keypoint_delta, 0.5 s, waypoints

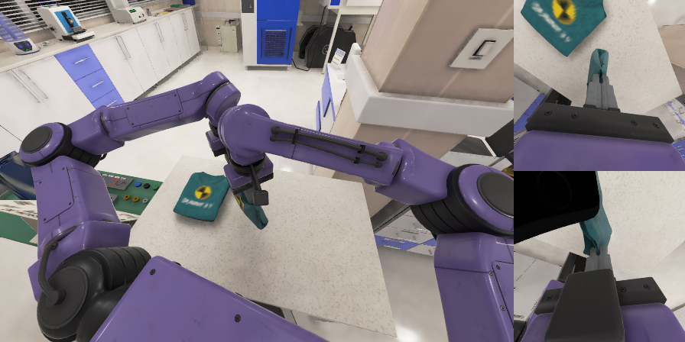R -13 381 237, 3 100 2, 89 -4 45, 5. L -72 381 350, 4 100 2, 89 -4 45, 4. Base. Head 22 50. Camera 639, 0 77 64, 100 0 0

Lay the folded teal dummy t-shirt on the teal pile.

R508500508501500494486501499 L480499486483502500497500495 B500500500
